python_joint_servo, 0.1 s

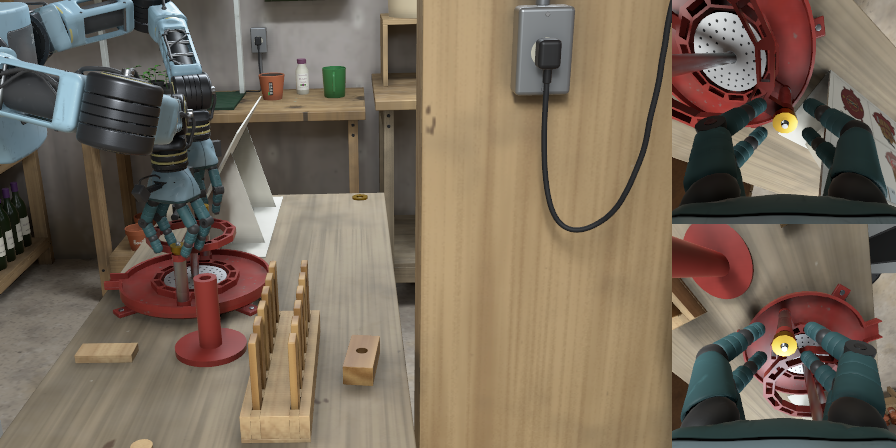R joints 82 41 -102 126 74 -80 -57, 337 -98 136, 0 0 -100, -81 59 0, 40, tips 19 -27 131, 19 29 131, -19 28 131, -19 -28 131. L joints 105 34 -125 119 89 -61 12, 380 112 136, 0 0 -100, -36 93 0, 37, tips 19 27 131, 19 -26 131, -19 -27 131, -19 29 131. Torso joints 747. Base. Camera 387 -1365 596, 16 93 -33, 98 -18 -3
right.servo_j([1.428, 0.711, -1.780, 2.202, 1.295, -1.396, -0.989])
right.gripper.move(0.040)
right.move_thumb(0.019, -0.027, 0.131)
right.move_index(0.019, 0.029, 0.131)
right.move_middle(-0.019, 0.028, 0.131)
right.move_ring(-0.019, -0.028, 0.131)
left.servo_j([1.834, 0.600, -2.173, 2.069, 1.550, -1.070, 0.207])
left.gripper.move(0.037)
left.move_thumb(0.019, 0.027, 0.131)
left.move_index(0.019, -0.026, 0.131)
left.move_middle(-0.019, -0.027, 0.131)
left.move_ring(-0.019, 0.029, 0.131)
torso.move(0.747)
base.move(0.000, 0.000, 0.000)

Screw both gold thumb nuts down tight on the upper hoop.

right.servo_j([1.429, 0.722, -1.782, 2.215, 1.283, -1.376, -1.050])
right.gripper.move(0.036)
right.move_thumb(0.019, -0.026, 0.131)
right.move_index(0.019, 0.026, 0.131)
right.move_middle(-0.019, 0.027, 0.131)
right.move_ring(-0.019, -0.027, 0.131)
left.servo_j([1.833, 0.604, -2.173, 2.068, 1.551, -1.072, 0.259])
left.move_ring(-0.019, 0.027, 0.131)
